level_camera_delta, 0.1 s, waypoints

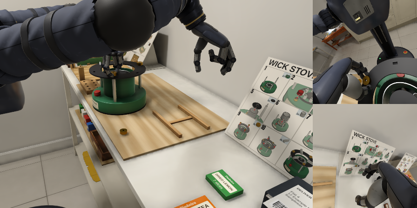R 163 218 694, 0 100 1, 99 0 -13, 56, tips 15 11 124, 24 82 125, 6 82 126, -10 40 66, -21 39 60. L -155 297 882, -2 100 0, 54 1 84, 23, tips 15 -28 124, 24 -66 125, 6 -65 125, -10 -43 56, -22 -42 51. Base. Camera 479, 1 43 90, 100 -2 0

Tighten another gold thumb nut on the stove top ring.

R499499501500501499500t500500500i500500500m500500500l500500500 L498499500499405499505t500502500i500497500m500499500r500501500l500500500 B500500500
